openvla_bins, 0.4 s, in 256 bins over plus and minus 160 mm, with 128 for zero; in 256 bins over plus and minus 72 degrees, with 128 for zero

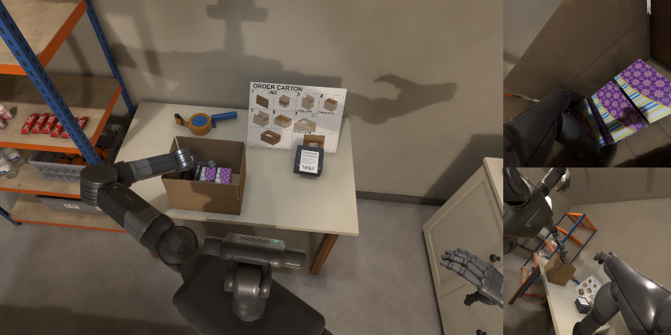R 516 296 860, -57 6 82, -57 -75 -34, 96, tips 15 -36 106, 21 130 107, 4 131 108, -12 131 105, -30 124 85. L -242 31 1383, -10 68 73, -6 73 -68, 93, tips 15 8 124, 21 -101 125, 4 -100 126, -12 -101 122, -28 -96 106. Base. Camera 2047, 0 -57 -82

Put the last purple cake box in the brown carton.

128 128 128 128 128 128 255 128 128 128 128 128 128 128 128 128 128 128 128 128 128 128 127 129 129 128 128 128 209 128 130 128 128 127 128 128 128 128 128 128 128 128 128 128 128 128 128
